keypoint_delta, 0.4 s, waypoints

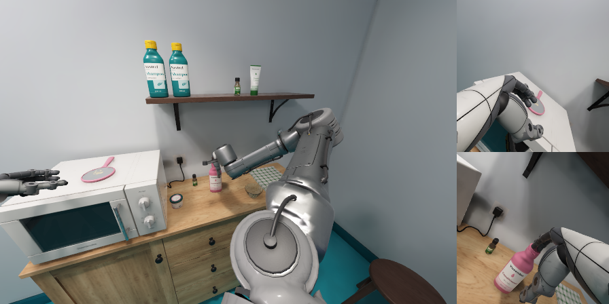R -66 425 735, -7 94 32, -22 -33 92, 92, tips 10 -2 134, 26 105 135, 7 107 135, -11 43 71. L -497 252 373, 47 33 81, 86 0 -50, 48, tips 13 -19 134, 25 -83 135, 7 -83 135, -11 -44 71. Camera 1425, 0 41 91, 100 0 0

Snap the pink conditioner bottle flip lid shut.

R500499503499498500502506491t500500499i500497501m501492502r500501500 L500500501t500500500i500500500m500500500r500500500
